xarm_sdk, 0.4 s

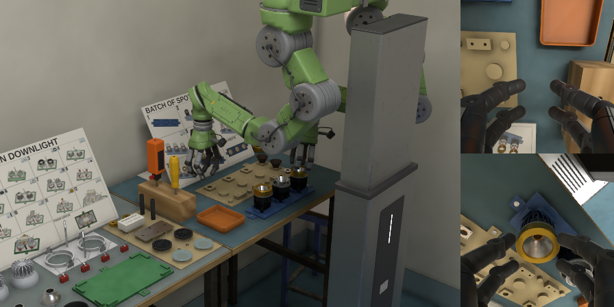R 216 -93 100, 13 13 -98, -72 70 0, 46, tips 19 -32 146, 18 31 146, -18 31 146, -18 -32 146. L 390 185 115, 0 0 -100, 0 100 0, 28, tips 18 22 147, 18 -22 146, -18 -22 146, -18 22 147. Base. Camera -932 1563 995, 61 -69 -39, -75 -66 0
right.set_servo_cartesian([216.4, -93.1, 99.5, -179.8, 10.2, -134.3])
right.set_gripper_position(313)
right.move_thumb(19.3, -31.9, 145.8)
right.move_index(18.4, 30.6, 145.7)
right.move_middle(-18.4, 30.7, 146.2)
right.move_ring(-18.4, -31.6, 146.4)
left.set_servo_cartesian([389.8, 185.3, 115.4, 180.0, 0.2, -179.9])
left.set_gripper_position(187)
left.move_thumb(18.5, 22.0, 146.7)
left.move_index(18.4, -21.7, 146.4)
left.move_middle(-18.4, -22.1, 146.4)
left.move_ring(-18.4, 22.2, 146.6)
base.move(0.0, 0.0, 0.0)

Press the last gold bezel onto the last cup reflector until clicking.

right.set_servo_cartesian([272.6, -104.7, 130.5, -179.6, 8.5, -129.0])
right.set_gripper_position(390)
right.move_thumb(18.1, -36.8, 146.8)
right.move_index(18.4, 36.6, 146.7)
right.move_middle(-18.4, 36.2, 146.1)
right.move_ring(-18.4, -37.1, 146.3)
left.set_servo_cartesian([389.4, 185.2, 115.5, 180.0, 0.1, -179.9])
left.set_gripper_position(189)
left.move_thumb(18.9, 21.5, 146.1)
left.move_index(18.4, -22.2, 146.2)
left.move_middle(-18.4, -22.2, 146.4)
left.move_ring(-18.4, 22.5, 146.6)
base.move(-0.1, 0.0, 0.0)
